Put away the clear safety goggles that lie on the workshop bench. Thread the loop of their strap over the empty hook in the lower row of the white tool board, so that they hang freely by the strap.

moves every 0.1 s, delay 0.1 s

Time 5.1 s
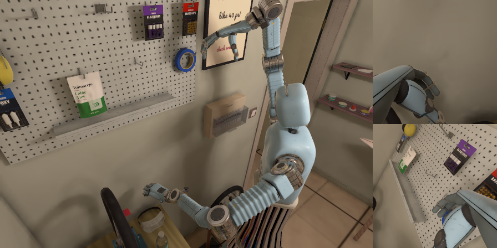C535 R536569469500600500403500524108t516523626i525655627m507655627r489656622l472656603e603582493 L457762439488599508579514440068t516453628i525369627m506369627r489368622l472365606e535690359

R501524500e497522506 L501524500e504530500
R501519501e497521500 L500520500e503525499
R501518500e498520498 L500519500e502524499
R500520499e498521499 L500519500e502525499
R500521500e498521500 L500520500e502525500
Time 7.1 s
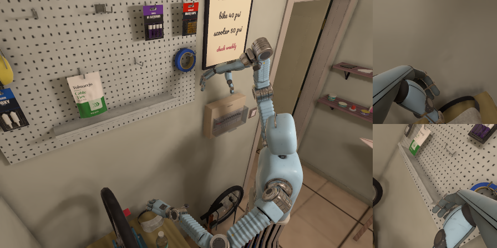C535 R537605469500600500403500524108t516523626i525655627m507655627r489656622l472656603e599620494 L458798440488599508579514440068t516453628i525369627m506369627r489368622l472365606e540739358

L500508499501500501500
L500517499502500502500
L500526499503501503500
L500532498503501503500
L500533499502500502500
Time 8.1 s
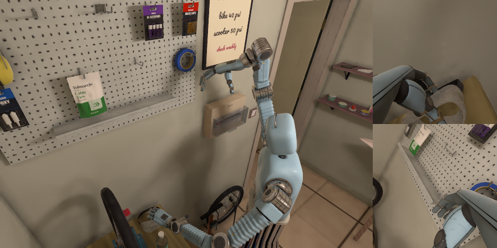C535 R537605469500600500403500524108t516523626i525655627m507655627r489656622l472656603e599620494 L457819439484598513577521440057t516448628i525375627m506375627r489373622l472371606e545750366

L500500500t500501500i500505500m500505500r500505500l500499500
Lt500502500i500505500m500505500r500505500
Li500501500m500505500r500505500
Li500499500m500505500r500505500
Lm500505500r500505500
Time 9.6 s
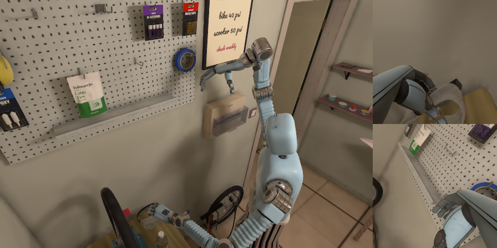C535 R537605469500600500403500524108t516523626i525655627m507655627r489656622l472656603e599620494 L458805439480597512579523443043t517442628i525382627m507384628r489385623l472372606e548751360

hold
hold
L502492499501501501500
L505483497503501503500
L508472494505501504500
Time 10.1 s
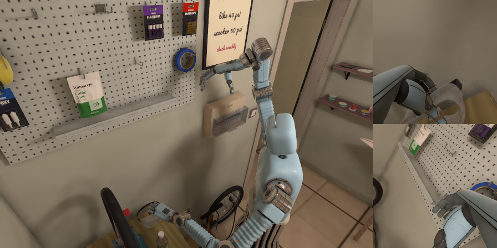C535 R536605469500600500403500524108t516523626i525655627m507655627r489656622l472656603e599620494 L459801438478596514578527444043t517442628i525382627m507384628r489385623l472372606e550751358

L510463492506501505500
L510455491507501505500e510491476
L511451492508501506500e510490476
L510448492508501507500
L509447493508501507500
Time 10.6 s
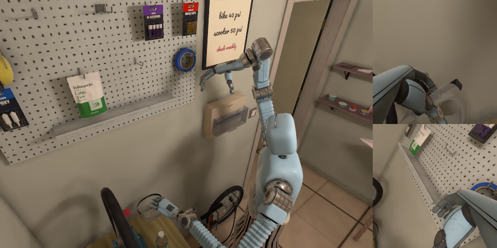C535 R537605469500600500403500524108t516523626i525655627m507655627r489656622l472656603e599621494 L464776434468591527574542447043t517442628i525382627m507384628r489385623l472372606e556748345

L507447494508501507500
L507447494508501507500
L507447495508500507500
L506447495508500507500
L506448495508501507500
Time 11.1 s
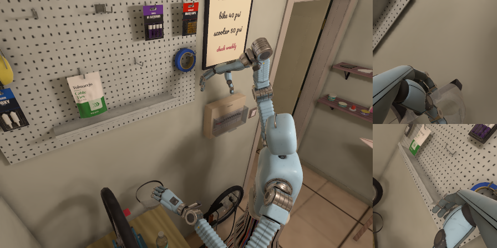C535 R537605469500600500403500524108t516523626i525655627m507655627r489656622l472656603e599621494 L467749432458582539567557453043t517442628i525382627m507384628r489385623l472372606e560744339

L506448495508501507500
L506448495508500507500
L506448495509500507500
L506447495509500507500
L506447495508500508500
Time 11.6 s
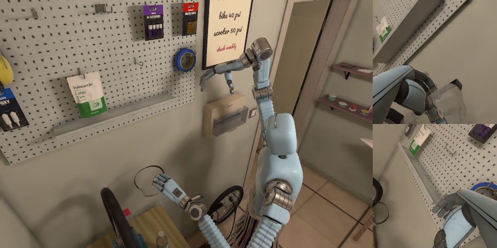C535 R537605469500600500403500524108t516523626i525655627m507655627r489656622l472656603e599621494 L470720430448568551559572463043t517442628i525382627m507384627r489385623l472372606e560741336

L506448495508501508500
L507449495508501508500
L508448495508500508500e492492502
L507448495508500507500e490492503
L507448495508501507500e488493506
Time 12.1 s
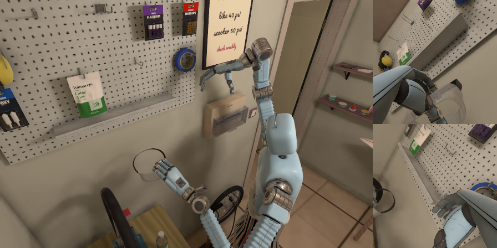C535 R537605469500600500403500524108t516523626i525655627m507655627r489656622l472656603e599620494 L474687427439551561546585475043t517442628i525382627m507384627r489385623l472372606e556736337

L508448496508501508500e487494508
L508448496508500508500e485493509
L508448496508501507500
L507448498508501507500
L507448499508501507500
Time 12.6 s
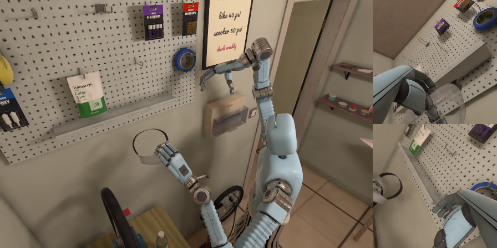C535 R537605469500600500403500524108t516523626i525655627m507655627r489656622l472656603e599621494 L478658425435532569534593488043t517442628i525382627m507384627r489385623l472372606e547730342

L506448501508501507500
L505448504508501507500
L504449507508502507500
L503449510507502506500
L503449512507502506500
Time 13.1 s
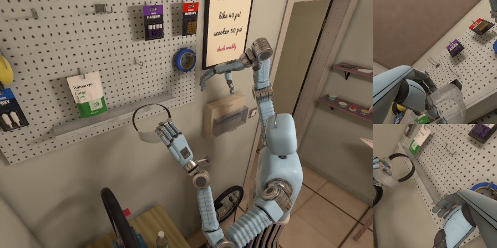C535 R537605469500600500403500524108t516523626i525655627m507655627r489656622l472656603e599621494 L480631427435516574523597499043t517442628i525382627m507384627r489385623l472372606e537723351

L502449515507502505500
L501450517506502505500
L502452518506501505500e484470531
L502457517505501504500e487471531
L502464515504501503500e490478530
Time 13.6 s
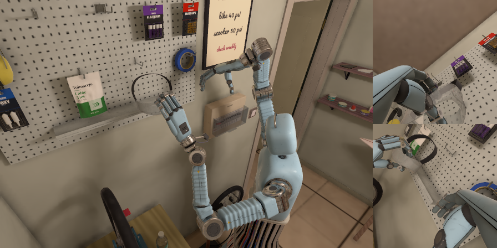C535 R537605469500600500403500524108t516523626i525655627m507655627r489656622l472656603e599621494 L480601437437501578514598510043t517442628i525382627m507384627r489385623l472372606e524704370

L501474511503501502500e494483522
L500483507502501501500e497489513
L500492503e499496506
Le499499504
hold
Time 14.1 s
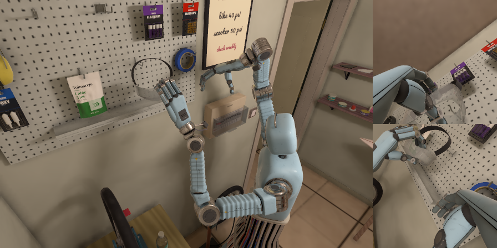C535 R537605469500600500403500524108t516523626i525655627m507655627r489656622l472656603e599620494 L481593441438498578513598513043t517442628i525382627m507384627r489385623l472372606e522699377

L501500500501500500500
L501499500
hold
L500500500
L497500504
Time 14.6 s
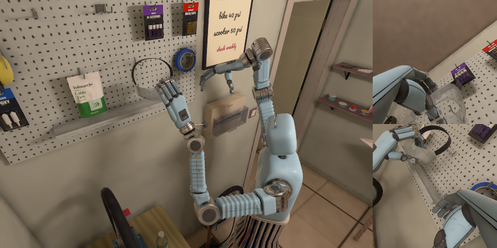C535 R537605469500600500403500524108t516523626i525655627m507655627r489656622l472656603e599621493 L481593441438497578513598513043t517442628i525382627m507384627r489385623l472372606e522699378

L493500510
L489501518500499501500
L485502523501499501500
L484502524
L486504522501500501500
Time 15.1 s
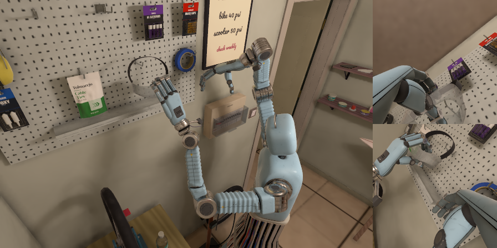C535 R537605469500600500403500524108t516523626i525655627m507655627r489656622l472656603e599621493 L475594449438496578512598514043t517442628i525382627m507384627r489385623l472372606e521700385

L490509515
L494514508
L497516503
L500515500
L501512498
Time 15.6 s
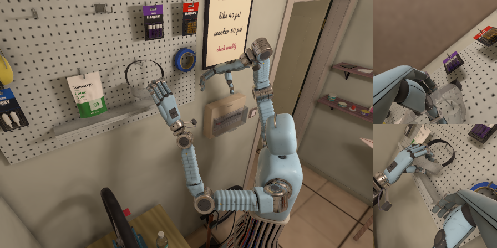C535 R537605469500600500403500524108t516523626i525655627m507655627r489656622l472656603e599621493 L470601455437495578511598515043t517442628i525382627m507384627r489386623l472372606e521706393

L501510499
L501506499
L501502500
hold
hold
hold
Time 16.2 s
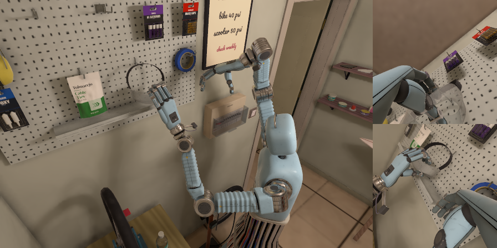C535 R537605469500600500403500524108t516523626i525655627m507655627r489656622l472656603e599621493 L470604454437495578511598515043t517442628i525382627m507384627r489385623l472372606e522709393

hold
L501500499503500503500t500497500i500504500m500502500
L501502499506500505500t501500500i500500501m500501500r500501500
L501503500508500505500t500502500i500498500m500498500r500498500l500498500
L501502499508500505500t500501500
L502502498508500506500t499503500i500497499m500497499r500496500l500496500
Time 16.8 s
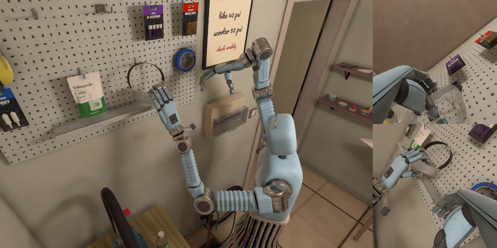C535 R536605469500600500403500524108t516523626i525655627m507655627r489656622l472656603e599621493 L471604454438485577505597524046t517444628i525380628m507383628r489384623l472371606e523715402

L502502498508500506500t500501500i500499499m500499499r500499500l500499500
L501503499508500505500t499508500i500491500m500490500r500488500l500496500
L500503500508500505500t499510499m500490500r500488500l500497500
L500503500507500505500t499511499i500493500m500491500r500490499l500498500
L501503500507500505500t500506499i500496500m500494500r500494499l500498500
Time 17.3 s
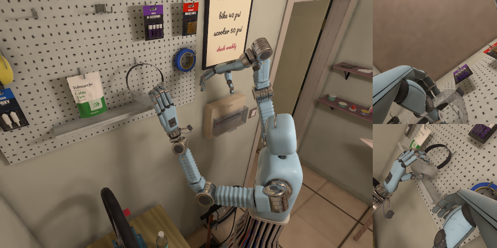C535 R537605469500600500403500524108t516523626i525655627m507655627r489656622l472656603e599621493 L471605453441467574495593537066t516454628i525371628m507372627r489372623l472366606e527720416

L501502499
L501501499t500502500i500497500m500497500r500496500l500498500
Lt500502500r500498500
L501501499i500497500m500497500r500497500l500497500
Lt500499500
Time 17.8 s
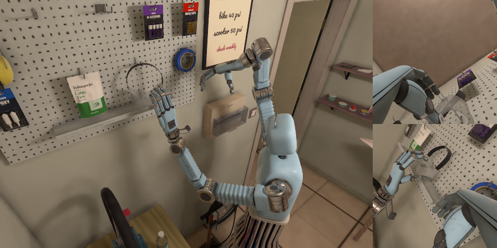C535 R537605469500600500403500524108t516523626i525655627m507655627r489656622l472656603e599621493 L471606453442462572492590542075t516459627i525367628m507367627r489366622l472363606e529720419

L501501500t501500500i500497500m500497500r500497500l501497500
L501501500
L501502499t500502500i500497500m500497500r500497500l500498500
L504501495
L507501490t500503500i499497500m499497500r500497500l500497500
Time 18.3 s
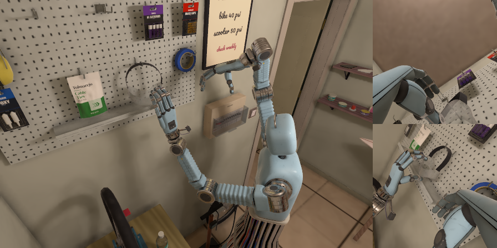C535 R537605469500600500403500524108t516523626i525655627m507655627r489656622l472656603e599621493 L472607453442462572492590542080t516459627i525363628m507363627r489362622l473359606e529721418

L511501484
L515501479
L518500475501500501500m500499500
L519499473
L519498474
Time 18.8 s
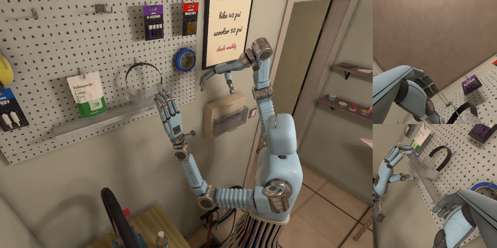C535 R537605469500600500403500524108t516523626i525655627m507655627r489656622l472656603e599621493 L479607442442461571492590542086t516462627i524360628m506360627r489359622l472356606e528727409

L516498477
L512499484
L508500490
L504500496
hold
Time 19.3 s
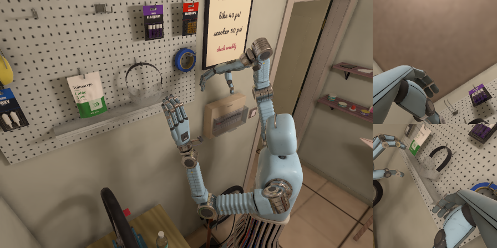C535 R537605469500600500403500524108t516523626i525655627m507655627r489656622l472656603e599621493 L486607433442461572492590542086t516462627i524360628m506360627r489359622l472356606e528729403

hold
hold
hold
hold
hold
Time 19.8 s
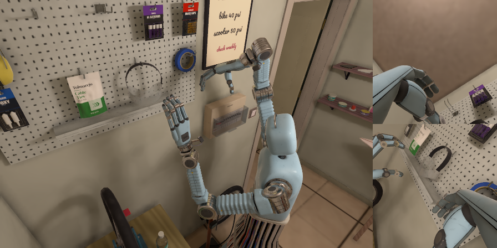C535 R537605469500600500403500524108t516523626i525655627m507655627r489656622l472656603e599621493 L486607432442461572492590543086t516462627i524360628m506360627r489359622l472356606e528730402

hold
hold
hold
hold
hold
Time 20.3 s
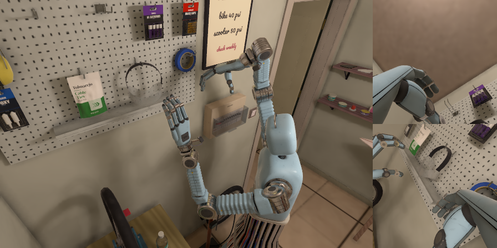C535 R537605469500600500403500524108t516523626i525655627m507655627r489656622l472656603e599621493 L486607433442461572492590543086t516462627i524360628m506360627r489359622l472356606e528729403

done
